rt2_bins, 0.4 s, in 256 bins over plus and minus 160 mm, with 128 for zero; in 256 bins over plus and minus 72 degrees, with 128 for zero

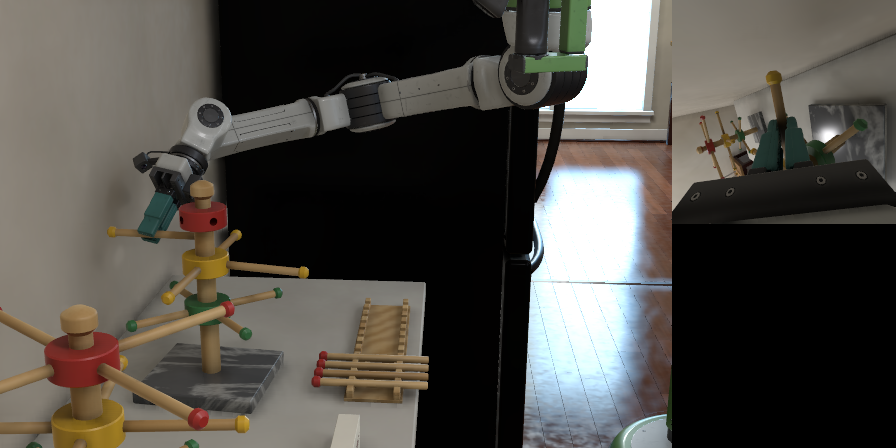R 967 -65 234, 50 58 -65, -27 -61 -75, 11. Base. Camera 1017 1441 671, -22 -93 -28, -97 23 -1

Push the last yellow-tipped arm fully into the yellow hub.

0 148 148 110 132 127 126 255 128 128 128
